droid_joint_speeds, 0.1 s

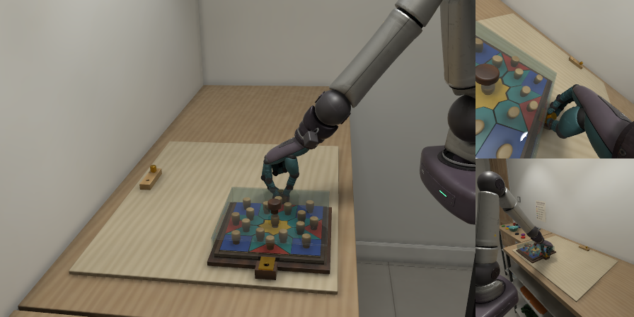R joints -18 21 -12 119 -61 15 87, 519 18 53, 0 1 -100, 92 -39 0, 8, tips 15 34 124, 24 55 125, 6 59 125, -10 42 56, -22 41 51. Torso joints 643. Base. Camera 684 1126 626, -6 -92 -40, -100 8 -4

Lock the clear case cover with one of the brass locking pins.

[-0.01, 0.02, -0.02, -0.01, -0.03, -0.02, 0.03, 1.00, 0.000, 0.000, 0.000, 0.000, 0.000, 0.000, 0.000, 0.000, 0.000, 0.000, 0.000, 0.000, 0.000, 0.000, 0.000, 0.000, 0.000, 0.000, 0.00]
